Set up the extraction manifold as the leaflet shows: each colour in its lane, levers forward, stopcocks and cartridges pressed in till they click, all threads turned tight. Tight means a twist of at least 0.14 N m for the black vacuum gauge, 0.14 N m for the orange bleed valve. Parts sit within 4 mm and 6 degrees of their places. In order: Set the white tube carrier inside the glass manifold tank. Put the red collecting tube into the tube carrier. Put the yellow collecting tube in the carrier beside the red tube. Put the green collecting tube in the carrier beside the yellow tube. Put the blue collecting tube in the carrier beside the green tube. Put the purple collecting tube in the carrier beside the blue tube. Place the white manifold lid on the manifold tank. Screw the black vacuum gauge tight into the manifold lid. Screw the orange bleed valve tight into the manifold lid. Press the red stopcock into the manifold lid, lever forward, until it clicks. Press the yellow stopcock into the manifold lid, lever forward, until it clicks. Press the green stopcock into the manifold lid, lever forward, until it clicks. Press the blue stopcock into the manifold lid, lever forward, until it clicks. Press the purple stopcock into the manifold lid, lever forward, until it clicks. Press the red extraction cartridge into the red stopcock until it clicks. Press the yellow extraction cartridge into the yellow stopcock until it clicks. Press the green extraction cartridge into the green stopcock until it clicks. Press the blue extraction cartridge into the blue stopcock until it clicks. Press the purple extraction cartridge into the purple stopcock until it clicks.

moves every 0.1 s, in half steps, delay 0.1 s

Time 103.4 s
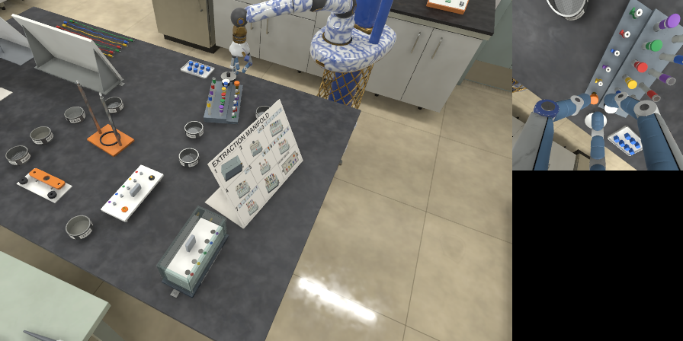C551 R482740595500600501401500513022t500481646i516510646m484509646e558664614

B526471499
B522476500
B517482500
B511488500
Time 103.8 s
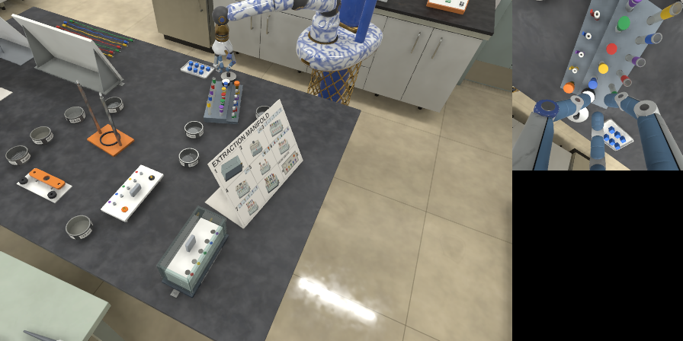C551 R466740596500600501401500513022t500481646i516510646m484509646e543664616

B505493499
hold
hold
hold
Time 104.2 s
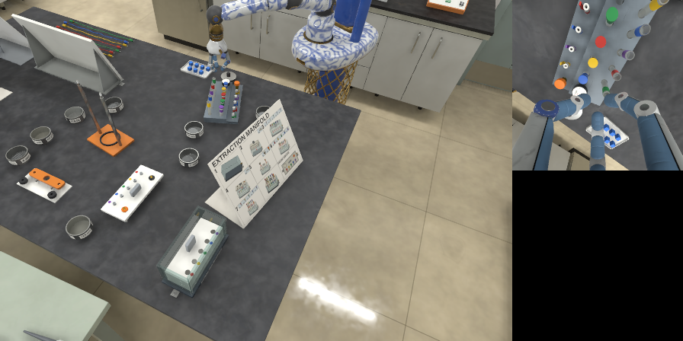C551 R463740597500600501401500514022t500481646i516510646m484509646e541664616

R494506491500498500500
R486512482500496500500
R478520472500492500500
R472524465500490500500
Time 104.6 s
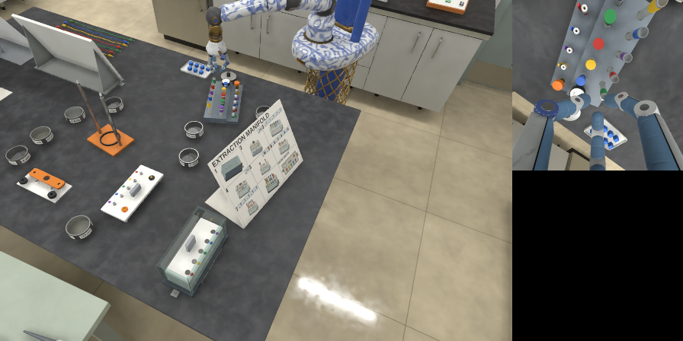C551 R461742594500600501401500511022t500481646i516510646m484509646e537668617

R473522469500492500500
R481516477498494500500
R491508488
hold
